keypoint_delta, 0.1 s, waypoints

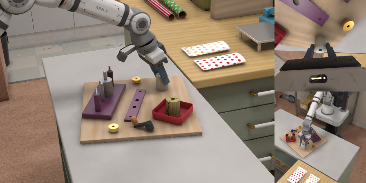R 52 653 1333, 33 93 17, -45 0 89, 40. Camera 708, -2 47 88, 100 4 0

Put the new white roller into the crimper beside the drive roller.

R468446477495500516492500497
